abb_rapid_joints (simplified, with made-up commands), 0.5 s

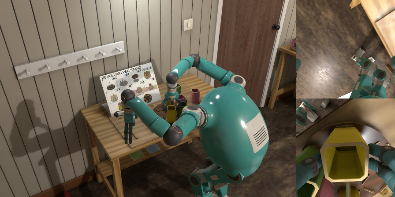R joints 142 22 -75 97 -70 88 -120, 331 141 917, 0 0 -100, 69 72 0, 57, tips 0 -38 145, 12 37 147, -12 37 147. L joints 116 141 -66 108 -65 110 -53, 262 548 1009, 0 0 -100, 61 -79 0, 126, tips 0 75 145, 12 -74 147, -12 -74 147. Torso joints 330. Base. Camera -673 1273 1998, 61 -57 -55, -69 -72 -3
T_ROB_R: MoveAbsJ [142.1,21.7,-75.4,97.2,-69.7,88.1,-119.7], v10, fine, tool0;
T_ROB_R: g_MoveTo 57.4;
T_ROB_R: Set_thumb [0.0,-37.8,145.3];
T_ROB_R: Set_index [11.5,36.6,146.6];
T_ROB_R: Set_middle [-11.5,36.7,146.8];
T_ROB_L: MoveAbsJ [115.8,141.4,-65.5,107.9,-65.1,109.8,-52.6], v10, fine, tool0;
T_ROB_L: g_MoveTo 126.1;
T_ROB_L: Set_thumb [0.0,75.1,145.4];
T_ROB_L: Set_index [11.5,-74.0,146.6];
T_ROB_L: Set_middle [-11.5,-74.0,146.6];
Set_torso [329.9];
Set_base [0.0,0.0,0.0];

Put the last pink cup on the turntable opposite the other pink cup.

T_ROB_R: MoveAbsJ [145.9,25.7,-70.6,95.8,-64.8,93.3,-118.6], v150, fine, tool0;
T_ROB_R: g_MoveTo 70.6;
T_ROB_R: Set_thumb [0.0,-44.0,145.3];
T_ROB_R: Set_index [11.5,43.8,146.6];
T_ROB_R: Set_middle [-11.5,43.9,146.8];
T_ROB_L: MoveAbsJ [115.8,141.4,-65.5,108.0,-65.1,109.8,-52.6], v10, fine, tool0;
Set_base [0.0,0.2,0.0];
